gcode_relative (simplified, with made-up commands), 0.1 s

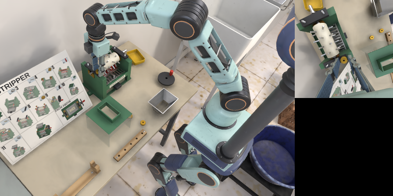R 562 198 948, 0 0 -100, -99 14 0, 33. Base. Camera -7 683 1749, 31 -52 -80, -75 -64 13

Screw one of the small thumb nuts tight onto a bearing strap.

G91 G1 X0.1 Y0.7 Z-0.1 A0.4 B0.2 C10.9 S33.4
